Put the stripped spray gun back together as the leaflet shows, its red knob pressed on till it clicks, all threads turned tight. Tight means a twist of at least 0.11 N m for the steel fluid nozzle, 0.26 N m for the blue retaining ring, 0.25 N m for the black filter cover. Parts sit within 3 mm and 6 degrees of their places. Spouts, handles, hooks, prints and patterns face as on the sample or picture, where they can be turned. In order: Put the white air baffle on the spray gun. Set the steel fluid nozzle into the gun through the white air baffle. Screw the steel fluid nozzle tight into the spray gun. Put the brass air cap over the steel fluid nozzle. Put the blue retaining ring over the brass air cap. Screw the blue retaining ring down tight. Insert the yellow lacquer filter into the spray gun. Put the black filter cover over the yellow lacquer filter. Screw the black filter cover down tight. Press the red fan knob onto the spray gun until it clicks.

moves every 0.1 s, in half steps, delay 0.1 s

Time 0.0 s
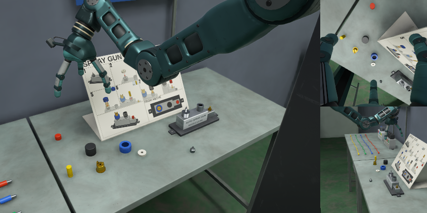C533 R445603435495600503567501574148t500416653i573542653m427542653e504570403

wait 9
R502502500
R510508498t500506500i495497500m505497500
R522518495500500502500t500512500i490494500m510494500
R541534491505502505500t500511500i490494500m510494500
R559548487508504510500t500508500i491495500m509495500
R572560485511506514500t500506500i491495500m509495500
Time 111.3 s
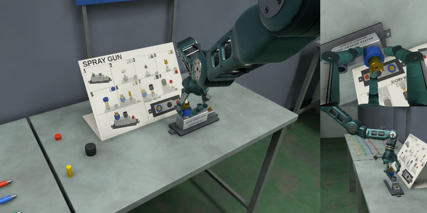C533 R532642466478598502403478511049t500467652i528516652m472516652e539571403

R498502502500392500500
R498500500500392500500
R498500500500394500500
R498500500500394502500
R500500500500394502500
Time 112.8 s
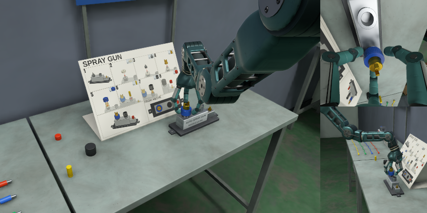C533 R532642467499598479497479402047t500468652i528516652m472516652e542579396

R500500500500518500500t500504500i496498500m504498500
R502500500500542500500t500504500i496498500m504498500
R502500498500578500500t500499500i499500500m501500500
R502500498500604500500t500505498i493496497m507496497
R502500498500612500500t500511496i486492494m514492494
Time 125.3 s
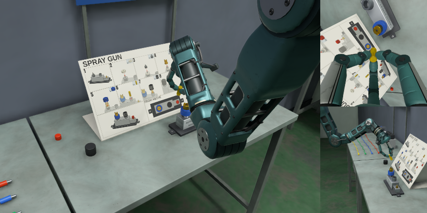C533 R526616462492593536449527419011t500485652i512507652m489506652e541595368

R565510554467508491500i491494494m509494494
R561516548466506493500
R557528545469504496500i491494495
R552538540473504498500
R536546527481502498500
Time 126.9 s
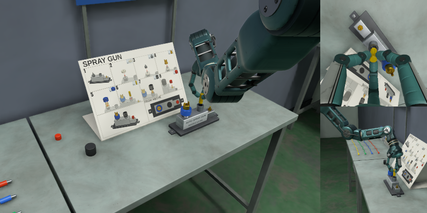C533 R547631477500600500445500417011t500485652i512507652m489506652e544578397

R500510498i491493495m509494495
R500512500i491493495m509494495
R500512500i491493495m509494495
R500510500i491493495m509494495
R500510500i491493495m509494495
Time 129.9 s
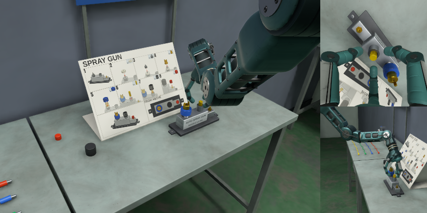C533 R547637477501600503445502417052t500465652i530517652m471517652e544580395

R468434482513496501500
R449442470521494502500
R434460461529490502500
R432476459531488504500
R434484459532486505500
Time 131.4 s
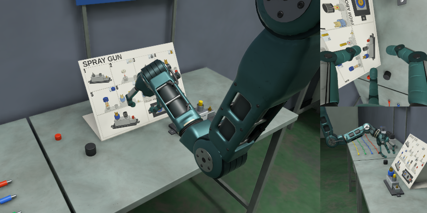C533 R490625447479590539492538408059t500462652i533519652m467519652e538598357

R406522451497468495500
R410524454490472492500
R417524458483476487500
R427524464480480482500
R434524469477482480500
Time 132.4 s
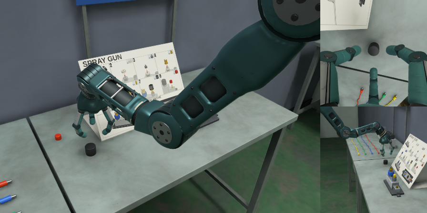C533 R451641426496600504533505406059t500462652i533519652m467519652e514587367

R484548491
R495534497498500498500
R502518500
hold
hold
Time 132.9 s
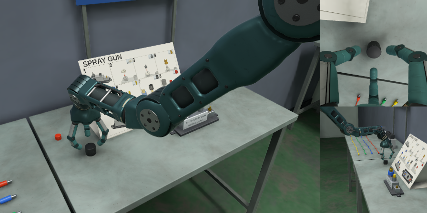C533 R448650424500600500535500406059t500462652i533519652m467519652e507582370

hold
R500508498t500504500i496498500m504498500
R500518498
R500528500t500504500
R500530502t500504500i496498500m503498500
R500526502t500504500m503498500
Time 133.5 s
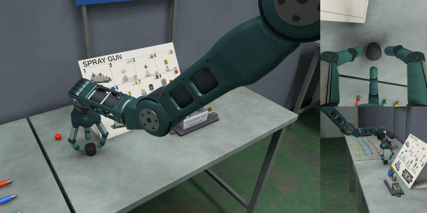C533 R448654424500600500535500406051t500466652i529517652m471517652e507582370

R498516500t500504500i497498500m503498500
R500508500t500504500i496498500m503498500
Rt500504500m503498500
Rt500504500i497498500m503498500
Rt500504500i497498500m503498500
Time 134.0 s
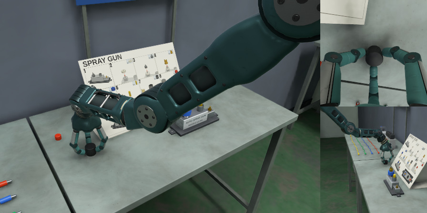C533 R448658424500600500535500406039t500473652i524514652m475514652e506581371

Rt500504500i496498500m503498500
Rt500499500i501500500m503498500
Rm503498500
Rt500503499i496498498m502499499
R500498500t500508498i490494497m507496497
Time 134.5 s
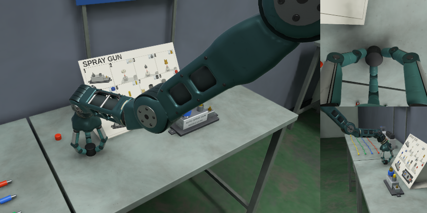C533 R448657424500600500534500406035t500474652i523514652m479512652e506581371

R500488500t500506499i492496498m504497498
R502476498502500502500t500505498i492495497m506497497
R514464487505500505500t500506498i491495497m507496497
R531456473508500510500t500507497i490494496m508496497
R547460461514500517500i489494495
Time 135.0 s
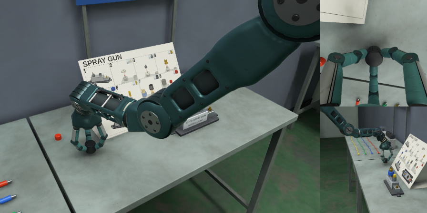C533 R449653423499600502534502406031t500476652i522513652m480512651e509584368

R556468455519500523500t500509497i488493495m509495496
R557476453521500524500t500510496i487493494m511494495
R554480456521500524500i486492494m512493495
R550484459520500524500
R549486459517500521500
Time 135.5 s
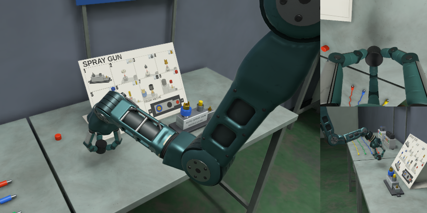C533 R462645413480596518532524408031t500477652i522513652m480511651e534599350

R543488464512500516500m511494495
R538490467508500510500
R528494478t500508497i488494495m509495496
R516498486t500506498i490495496m507496497
R505500495i490495496
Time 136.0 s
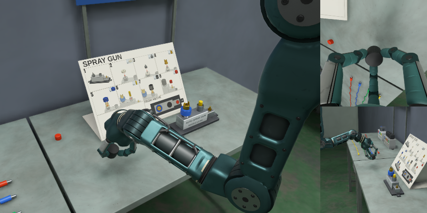C533 R472641404467590527528537411031t500477652i522512652m480511652e552601338

R502500498i490495496
Rt500507497i490495496
hold
hold
B500500494
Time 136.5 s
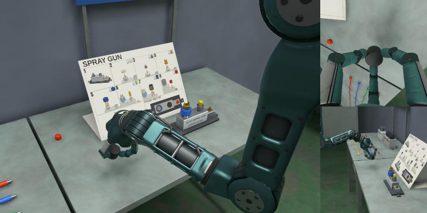C533 R473641403468591527528537411031t500477652i522513652m480512652e553601338

Ri489495496 B500500483
Ri489496496 B500500469
R502500502i489496496 B500500456
Ri489496495 B500500446
R502500502i489496495 B500500437
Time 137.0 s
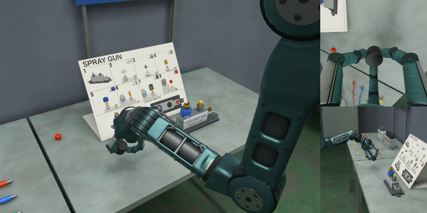C533 R479641410470591530521537409031t500477652i522513652m480512652e554601339

Ri489496495 B500500430
Ri489496496 B500500425
Ri489496496 B500500422
Ri489496496 B500500421
Ri489496496 B500500422
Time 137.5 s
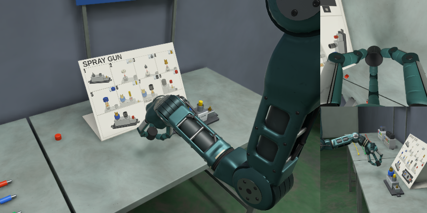C533 R504641430478591536497537407031t500477652i522513652m480512652e557601341

Ri489496496 B500500425
Ri489496496 B500500431
R500500500i489496496 B501500438
Ri489496496 B501500447
Ri489496496 B500500458
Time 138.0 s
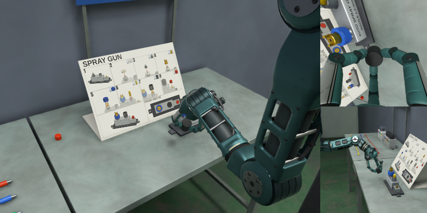C533 R533641443489591541473537411031t500477652i522513652m480512652e562601343

Ri489496496 B500500470
Ri489496496 B500500483
R498500498i489496496
R496500499i489496496
Ri489496496
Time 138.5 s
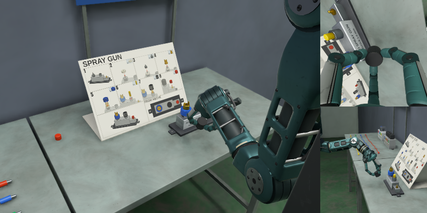C533 R545641445493591542464537414031t500477652i522513652m480512652e563601344

Ri489497496
Ri489497496
Ri489497496
Ri489497496
Ri489497496
Ri489497496
Ri489497496
Ri489497496
R504490501i489497496
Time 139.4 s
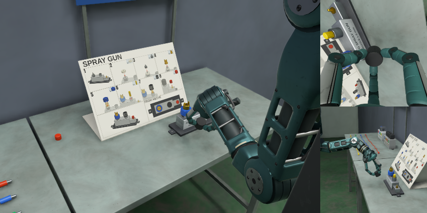C533 R544641445493591542465537414031t500477652i522513652m480512652e563601344

R509478502498500500500i489497496
R511464522491502498500i489497496
R512454545483502497500i489497496
R509452563475504497500i488497496m508496497
R507462570469504496500i488497496m508496497
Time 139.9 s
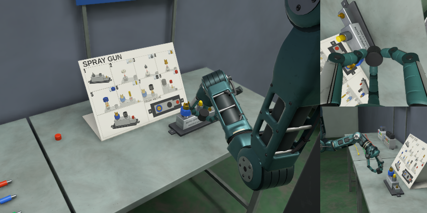C533 R547633451494594534464530412031t500477652i522513652m480512652e561601351

R503470573466504495500t500508497i487496496m509496497
R503474573466504495500i486496495m509495496
R500480569471506496500t500510496i485495494m511495495
R500486567476504495500i484495493m511494495
R498498558483502496500i484495493
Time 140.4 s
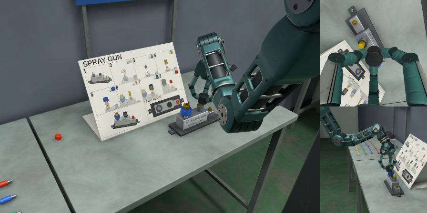C533 R547627469499600506461505408031t500477652i522512652m480511652e554591385

R499510545491502498500i484495494
R500518527i485495494m511494495
R500516510500500500500i485495494m511494495
R500510500i484495494m511494495
R500504498i484495494
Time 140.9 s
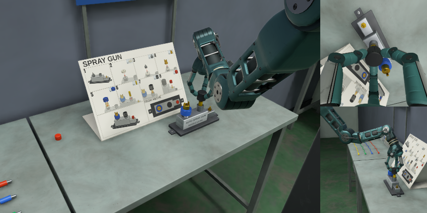C533 R547630477500600499460499408030t500477652i521512652m480511652e552583398

Ri484496494
Ri484496494
Ri484496494
Ri484496494
Ri484496494
R500502500i484496494
R500506502i484496494
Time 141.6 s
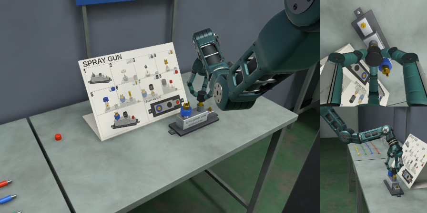C533 R547630477500600500460500408030t500477652i521512652m480511652e552583397

R500510502i484496494
R500510502i484496494
R500510500i484496494
R500510500i484496494m512494495
R500510498i484496494m512494495
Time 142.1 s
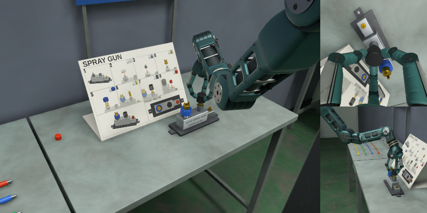C533 R547632478500600500460500408030t500477652i521512652m480511652e552583397

R500510498i484496494m512494495
R500510500i484496494m512494495
R500510500i484496494m512494495
R500508500i484496494m512494495
R500510500i484496494m512494495
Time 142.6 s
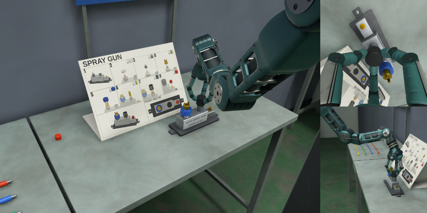C533 R547635477500600500460500408030t500477652i521512652m480511652e553584397

R500510500i484496494m512494495
R500510500i484496494m512494495
R500510500i484496494m512494495
R500510500i484496494m512494495
Ri484496494m512494495
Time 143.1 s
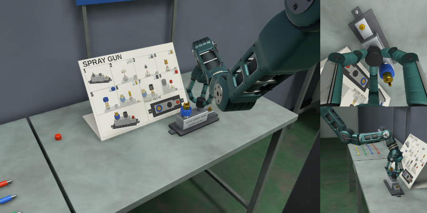C533 R547638477500600500460500408030t500477652i521512652m480511652e553584397

Ri484496494m512494495
Ri484496494m512494495
Ri484496494m512494495
Rt500508497i487496495m510495496
R500502500500498500500t500503498i494499498m504498498
R500502500500496500500t500499500i501500500m499500500
R500502500500496500500t500499500
R500500500t500499500i501501500m499501500
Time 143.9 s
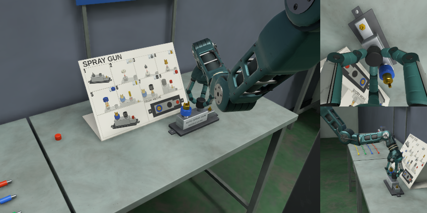C533 R547638477500600500462500408033t500476652i523513652m479512652e553584397

R500500502491500504500t500498500i502501500m498501500
R501500504477504509500t500497500i503502500m497502500
R503500505470506513500t500497500i502501500
R503498503470500513500
R500498502479468508500m499501500
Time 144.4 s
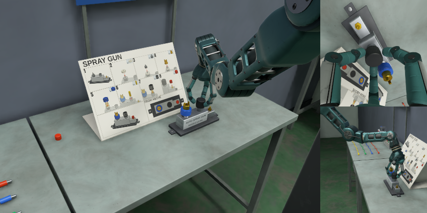C533 R547638477494598484461483410040t500472652i525515652m476514652e553578404

R498498500493434504500t500499500
R498498500500442500500m499501500
R500498500502474500500
hold
R500502500
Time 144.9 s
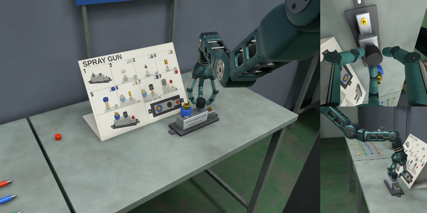C533 R547638477499597476494476403042t500471652i525515652m475515652e555573409

R500502500500500500500
R500500500
Rt500503500i496498500m503498500
R500498500500502500500t500504500
R500500500500508500500i496498500
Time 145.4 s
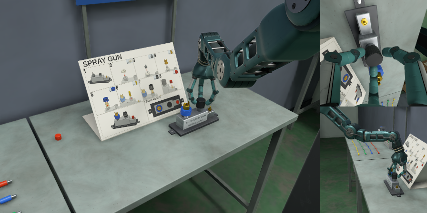C533 R547638477499597476494476403039t500472652i524514652m476514652e555574409

R500500500500518500500t500504500i496498500m503498500
R502500500500538500500t500499500i499500500
R502500498500570500500m503498501
R501500496500596500500t500501500i499499499m499500500
R502500498500608500500t500505499i494496498m504498498
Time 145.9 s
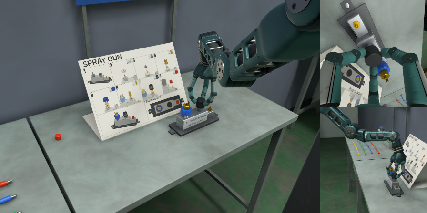C533 R547638477490597478458476413035t500473652i522513653m479512653e554573409

R502500498500612500500t500510496i489493495m509495495
R502500498500612500500t500513495i486492494m513492494
R502500498500610500500
R501500496500610500500
R499500496500612500500
